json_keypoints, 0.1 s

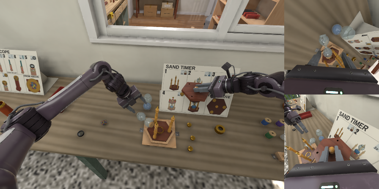R 630 -217 1062, 41 70 -59, 86 -51 0, 20. L 561 69 965, 12 -47 -87, 48 -75 47, 68. Base. Head 6 47. Camera 136 7 1519, 68 7 -73, 10 -99 0
{"right": {"points": [579.8, -300.5, 1132.0, 612.4, -206.8, 1061.6, 646.6, -227.2, 1061.7]}, "left": {"points": [546.2, 125.4, 1069.4, 581.7, 35.9, 985.2, 539.6, 101.8, 943.9]}, "base": [0.0, 0.0, 0.000], "head": [0.104, 0.819]}

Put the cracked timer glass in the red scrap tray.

{"right": {"points": [579.7, -300.9, 1132.0, 616.7, -209.6, 1061.8, 642.2, -224.8, 1061.8]}, "left": {"points": [574.5, 146.4, 1043.8, 603.5, 61.5, 952.7, 543.5, 119.2, 922.8]}, "base": [-0.2, 0.0, 0.000]}
